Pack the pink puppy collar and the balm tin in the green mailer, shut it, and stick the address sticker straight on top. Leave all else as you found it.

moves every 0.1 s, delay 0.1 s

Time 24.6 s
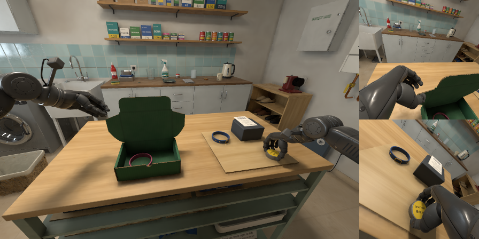C526 R603601370500600500482500598047t516516624i521577625m503579625r487572621l472574609e623561270 L427553372568571519526500404020t515471624i521436626m504436625r488435622l472433610e380552270 E496516

Rm501485497r501496499
Rt501531492i500480496m501486497r501496499
R500496499t501527494i500483497m501488498r501497499
R500484499t500525495i499484497m501489498r500498500
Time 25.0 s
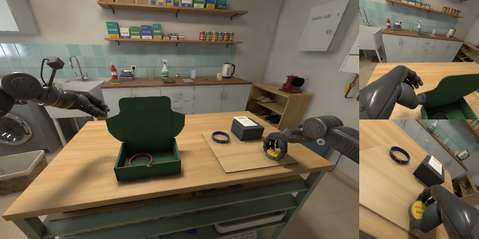C526 R603601370500600500482500598047t516515625i522576626m504578626r488570621l472571609e623561270 L427553372568571519526500404020t515471624i521436626m504436625r488435622l472433610e380552270 E496516

R499469499t500524495i499486497r500499500
R496456499t500522496i499487498m500490498
R491450498t500521496
R476459497
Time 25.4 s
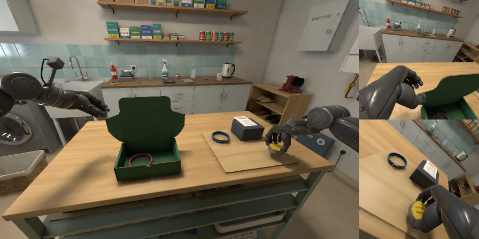C526 R602584370500600501482499598047t516514624i522576626m504578626r487570622l472571609e621556272 L427553372568571519526500404020t515471624i521436626m504436625r488435622l472433610e380552270 E496516

R460472496t500523496r500498500
R450487496e491491510
R446496496t500524495i499486497
R444501495
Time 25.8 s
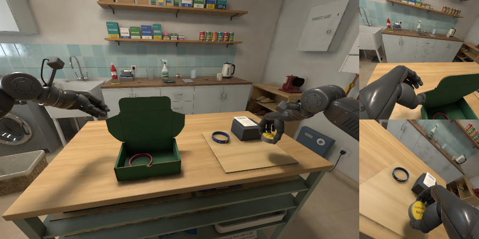C526 R582577369501600501482499598047t516514624i522575626m503577626r487570622l472571609e618552277 L427553372568570519526500404020t515471624i521436626m504436625r488435622l472433610e380553270 E496516

R445502494
R445501495t501526495r501497499
R445500495m501490497e480494519
R445500495e477492520
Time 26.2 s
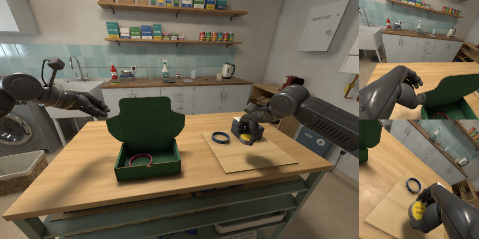C526 R561579368500600501482500598047t515514624i522575626m503577626r487569622l472571609e611551284 L427553372568571519526500404020t515471624i521436626m504436625r488435622l472433610e380553270 E496516

R446500495r500498500
R446501495t500527495i499486497
R446501495
R446501495e466494521
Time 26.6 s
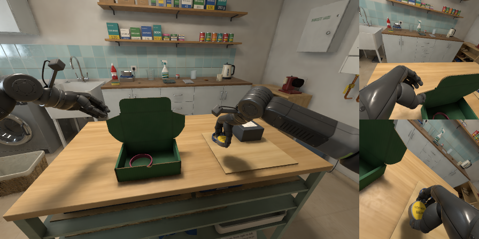C526 R534580366500600500482500598047t516514624i522575626m504577625r487569622l472571609e599550293 L427554372568570519526500404020t515471624i521436626m504436625r488435622l472433610e380553270 E496516

R445501495e463493520
R446500495t501528494e462495518
R446500494e459496517
R446500495e456496515
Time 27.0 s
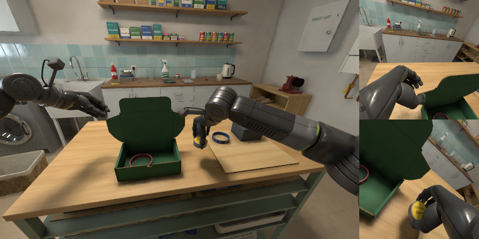C526 R510580364501600500482500598047t516514624i522575626m504577625r487569622l472571609e583546301 L427553372568570519526500404020t515471624i521436626m504436625r488435622l472433610e380552269 E496516

R447501495e456498512
R448500495e453497510
R451501495e455498507
R461500496e462498504
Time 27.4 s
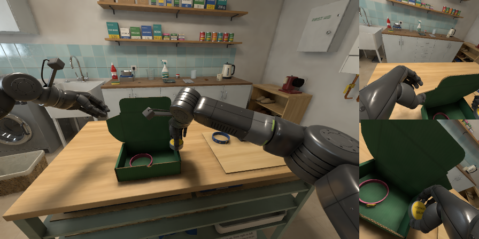C526 R489581362501600500482500598047t516514624i522575626m504577625r487569622l472571609e563545305 L427553372569570519526500404020t515471624i521436626m504436625r488435622l472433610e380553269 E496516

R473500497
R486499498
hold
hold
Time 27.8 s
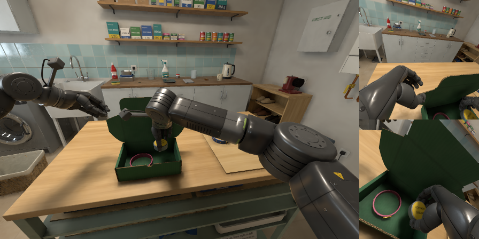C526 R479581362501600500482500598047t516514624i522575626m504577625r487569622l472571609e556545306 L427553372569570519526500404020t515471624i521436626m504436625r488435622l472433610e381552270 E496516

hold
hold
hold
R502498499
R503498499
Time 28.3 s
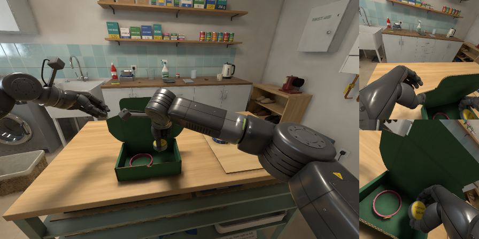C526 R479581362500600500482500598047t516514624i522575626m504577625r487569622l472571609e556545305 L427553372569570519526500404020t515471624i521436626m504436625r488435622l472433610e381552269 E496516

hold
hold
hold
R500510499
R500521499t500527495r500497499
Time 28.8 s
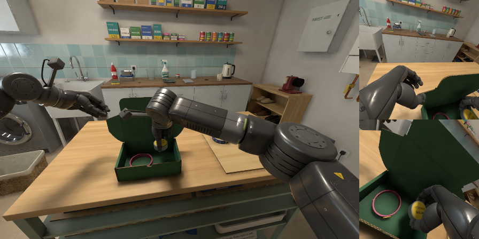C526 R480582362500600501482499598047t516514624i522575626m504577625r487569622l472571609e557546306 L427553372569570519526500404020t515471624i521436626m504436625r488435622l472433610e381552269 E496516

R501527500
R501528499
R501527499500501500500
R501525499e500511501
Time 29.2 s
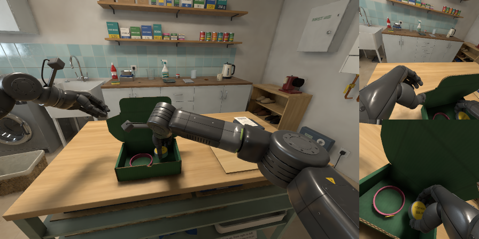C526 R479596362501600500483500599047t515513624i522575625m504577625r487569622l472571609e557553307 L427553372568570519526500404020t515471624i521436626m504436625r488435622l472433610e381552269 E496516

R501518498
R501510499t500520497i499490498m500493499r501498499
R501504499t500507500i500497500m500497500r500499500
Rt500499500i500501500m500501500r500501500l500501500
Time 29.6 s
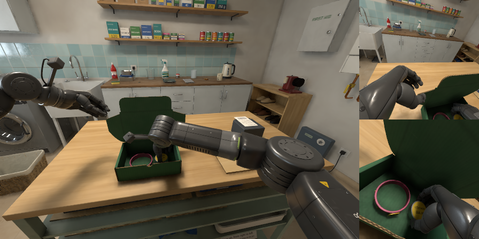C526 R479601362501600500483500599048t515513625i522575626m504577626r487569621l472571609e558555307 L427553372569570519526500404020t515471624i521436626m504436625r488435622l472433610e381552269 E496516

Rt500499500i500501500m500501500r500502500l500502500
R501499499t500499500i500502500m500502500r500502500l500503500
Rt500499500i500502500m500502500r500503500l500503500
Rt500496500i500507500m500505500r500507500l500507500
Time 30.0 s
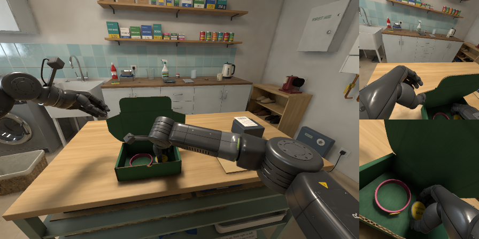C526 R479602362501600500483500599052t515510625i522577626m504579626r487571622l472573609e558555307 L427553372569570519526500404020t515471624i521436626m504436625r488435622l472433610e381552269 E496516

Rt500494500i500510500m500509500r500516500l500516500
Rt500496500i499508500m500507500r500513500l501512500
Rr500509500
Rl500502499
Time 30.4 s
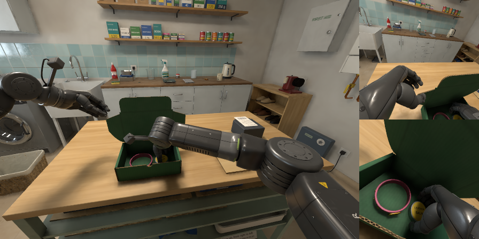C526 R479602362501600500483500599066t515506625i521587626m504587626r487587622l473587609e558555307 L427553372569570519526500404020t515471624i521436626m504436625r488435622l472433610e381552269 E496516

Rt500501500l500502500
Rl500501500
Rl500501500
hold
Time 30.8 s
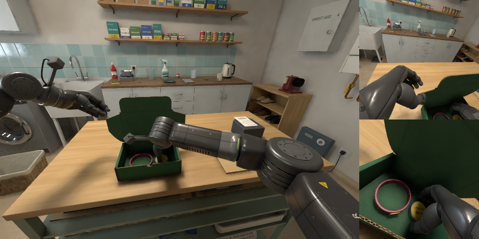C526 R479602362501600500483500599066t515506625i521587626m504588626r487588622l472590609e558555307 L427553372569570519526500404020t515471624i521436626m504436625r488435622l472433610e381552269 E496516

R501496499
R501486499
R501473499l500499500
R501463499
R502457499500500501500e497479497
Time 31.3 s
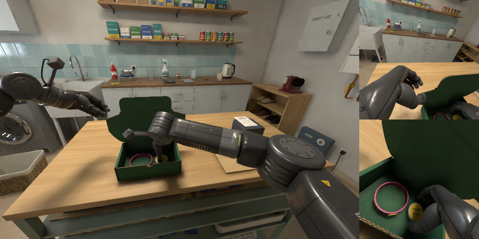C526 R479594362501600500483500599066t515506625i521587626m504588626r487588622l472589609e557550306 L427553372569570519526500404020t515471624i521436626m504436625r488435622l472433610e381552269 E496516

R509456501500500504500e506481497
R518458502499501507500e518485496
R529466504498501512500
R537472506498501516500t500501500i500499500m500497500r500497500l500496500
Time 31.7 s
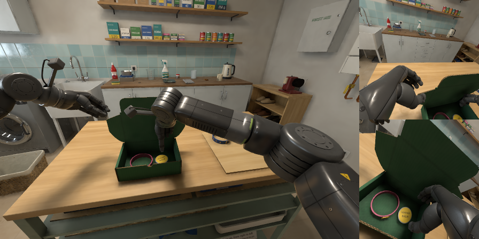C526 R484576363493600500484499599066t515506625i521587626m504588626r487588622l472589609e565544305 L427554372569570519526500404020t515471624i521436626m504436625r488435622l472433610e381552270 E496516

R542477506497502517500t500507500i500493500m500491500r500492500l500490500
R540478505498502517500t500511500i500490500m500488500r500488500l500487500
R537478506498502517500t500510500i500489500m500487500r500488500l500488500
R534479509498502517500t500510500i500488500m500487500r500488500l500488500e530508490
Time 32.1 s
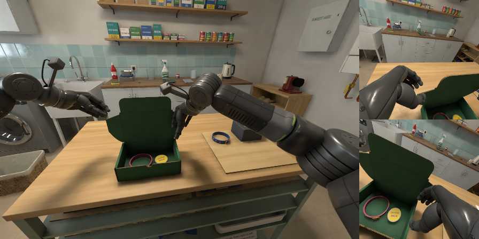C526 R501565366465593497487499599045t515516625i521577626m504575626r487576622l472575609e583549301 L427553372568570519526500404020t515471624i521436626m504436625r488435622l472433610e380553269 E496516

R525481515498501517500t500510500i500487500m500492500r500489500l500495500
R515483522497501517500t500510500i500493500m500494500r500494500l500495500
R504486530497502517500t500502499i500497499m500497499r500496500
R496488533498502516500t500512497i500492498m501494498
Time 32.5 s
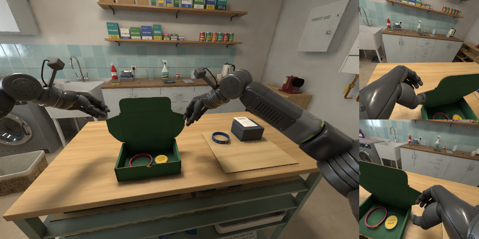C526 R508558374445583494489499599025t516526625i521566626m504566626r487566622l472568609e586552300 L427553372568570519526500404020t515471624i521436626m504436625r488435622l472433610e380553270 E496516

R493490529499502514500t500502500i500498500m500499500
R494492521499502511500t500510498i500495499m500498499
R497495510t499497501i500503501m500502501
R500497502t500497501
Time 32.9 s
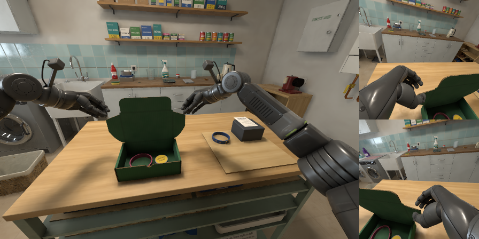C526 R505554385430571494491500600013t515534623i521561625m504563624r487565622l472567609e579554303 L427554372568570519526500404020t515471624i521436626m504436625r488435622l472433610e380553269 E496516

hold
hold
R495505499 L507505501
R489511498 L512511502
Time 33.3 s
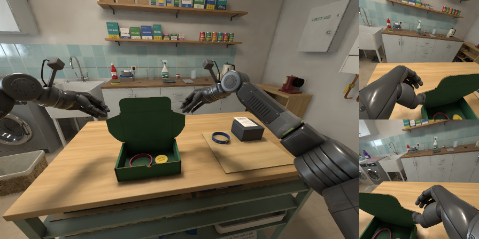C526 R504554386430571494492500600020t515529624i521564626m504565626r487564622l472567609e579554303 L427554372569570519527500404020t515471624i521436626m504436625r488435622l472433610e380553270 E496516

R486513498 L514513503
R488511498 L513511502
R490510497 L512509501
R492508497 L511508501
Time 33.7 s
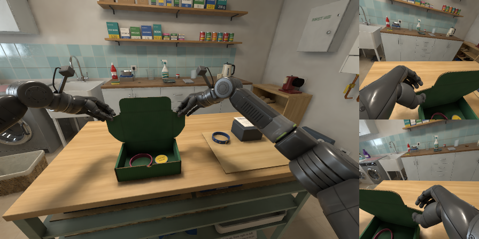C526 R499560385430571494492500600020t515529624i521565626m504565626r487564622l472567609e577557304 L433560373568571519526500404020t515471624i521436626m504436625r488435622l472433610e381555271 E496516

R496504498
R499501499 L503500499
hold
Rt500506500i500494500m500494500r500494500l501495500 Lt500495500i500506500m500504500r500505500l500506500
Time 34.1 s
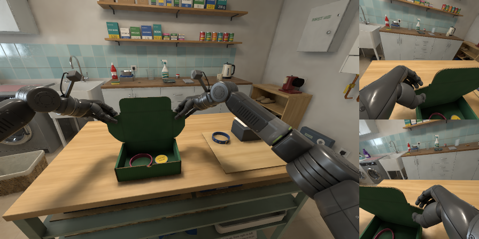C526 R497562385430571494492500600020t515529624i521565626m504565626r487564622l472567609e576558304 L435561374569570519526500404020t515471624i521436626m504436625r488435622l472433610e382556271 E496516

R501499499 L501499499
Rt500505500i500493500m500494500r500494500l500495500 Lt500495500i500506500m500504500r500505500l500506500
Rt500505500i500493500m500494500r500494500l500495500 Lt500496500i500506500m500504500r500505500l500506500
Rt500505500i500493500m500494500r500494500l500495500 Lt500496500i500506500m500504500r500505500l500506500
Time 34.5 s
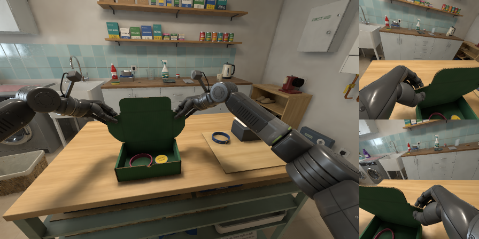C526 R497562385430571494492500600007t516535625i521558626m504558626r487558622l472561609e576558304 L435561374568570519526500404010t515466624i521442626m504440625r488440622l472440610e382556271 E496516

Rt500505499i500494499m500494499r501494499l500495500 Lt500496500i500507499m500504500r500506500l500506499
Rt500502499i500497499m500499499r501498499l500493500 Lt500496500m500505500r500506500
Rt500508497i500496498m500499499r501498499l500493500 Lt500499500i500501500m500505500
Rt501514495i499494497m500498498 Lt500500499m500505500r500501499
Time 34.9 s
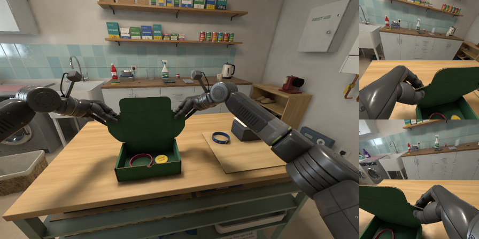C526 R497562385430571494492500600001t515537625i521552626m504553625r488553622l472553610e576558304 L435561374569570519526500404001t515463625i521448626m504446625r487447622l472447609e382556271 E496516

Rt501515494i499493497m500497498l501499499 Lt501493498i500504499m500499500r500502499l501503500
Rt501515495l502499499 Lt501487496i499507498m500500499
Rt501514495 Lt502483495i499508497m500501498
Rl501500500 Lt501485495i499508496r501503499
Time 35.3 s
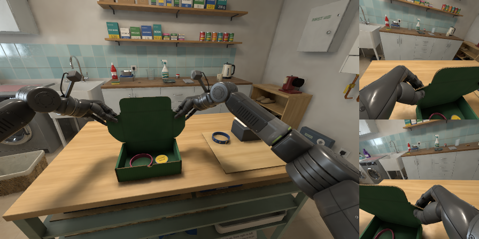C526 R497562385430571494492500600000t515539624i521552625m504553624r488553622l472552609e576558304 L435561374569570519526500404000t515462624i521448626m504447625r487447622l472449609e382556271 E496516

Lt501485495i499510496m500503499
hold
hold
R501499497500506500500e506496498 L501499497500494500500
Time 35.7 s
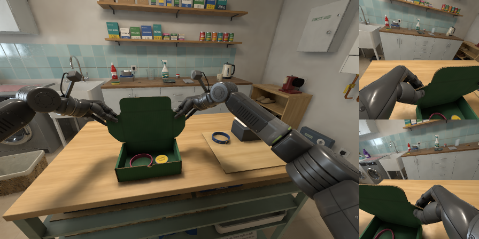C526 R497562385430571495493500600000t515539624i521552625m504553624r488553622l472552609e576558304 L435561374568570519527500404000t515461624i521448626m504447625r488448622l472449609e382556271 E496516

R501499495500512500500 L502499496500488500500
R501499493500516500500 L503499494500484501500
R500499493500518500500 L503499494500482500500
R500499494500518500500 L504499494500482500500e500492499
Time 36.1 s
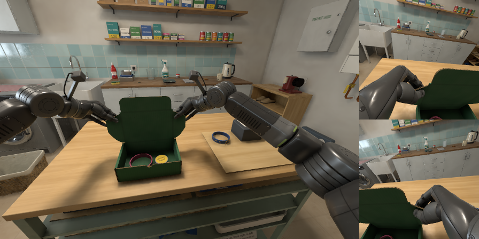C526 R497562384431571510514499599000t515539624i521552625m504553624r488553622l472553610e581555302 L435561373562571533547500412000t515462625i521449626m504447625r488448622l472449609e380554269 E496516

R499499494500518501500 L504499495500482500500e502491501
R499499494500518501500 L505499495499482500500
R498499494500518500500 L505499496499482500500
R498499495499518500500 L505500496500482500500
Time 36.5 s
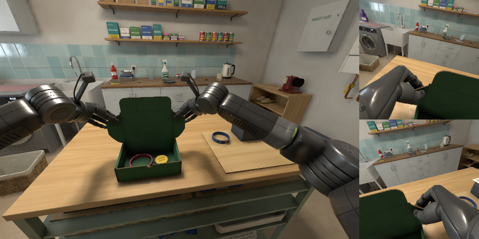C526 R496562382436571528539499592000t515539624i521552625m504553624r488553622l472553610e580553303 L436561371551571548569500427000t515462625i521449626m504447625r488447622l472449609e381551270 E496516

R497499495499519500500 L506500496500482499500
R496499494500519500500e482491504 L506499496500482499500
R496499494500518500500t502513496l500498499e480491504 L507500496500481500500
R495499493500518501500e478493504 L508500496500481500500
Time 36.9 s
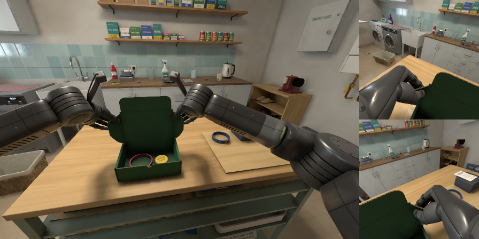C526 R496561381446571545563499578000t515539624i521552625m504553624r488553622l472553609e573549304 L437561370536570561586501449000t515462625i521449626m504447625r488447622l472449609e386548275 E496516

R495500492501518501500 L509500495501482500500
R494500491502518501500 L510501494502482500500
R493501488504517501500 L511502492504483500500e520495515
R492503483507514502500 L514504488508486500500
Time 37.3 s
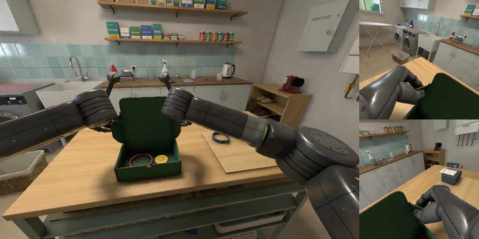C526 R495562378459568561581497558000t515540624i521553626m504553625r488553622l472552609e565548305 L439561368518568571596502474000t515461624i521448626m504447625r488448622l472449609e394546281 E496516

R491506478511511503500 L517506483512489501500
R493510476515506504500 L516510480515494502500
R495513475516502504500t502509496m501495498r499499500e504513501 L513513479516498502500t500488495i499512495
R498515477516499503500t500508496r500499499 L510515479516501502500
